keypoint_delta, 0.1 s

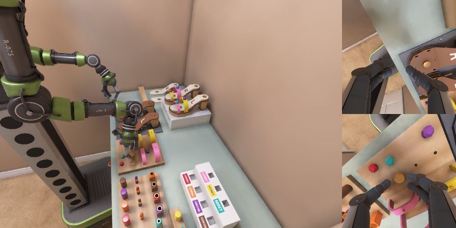R -166 680 500, 0 100 0, 23 0 97, 33, tips 0 -26 146, 12 24 147, -12 24 147. L -351 602 874, 0 100 0, 97 0 -23, 27, tips 0 23 145, 12 -22 146, -12 -22 146. Base. Camera 1539, 3 64 77, 100 -5 0

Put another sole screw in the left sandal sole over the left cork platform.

R500517500499499495501500504t500501500i500501500m500500500 L500500500496500501505500499t500500500i500500500m500500500 B500500500
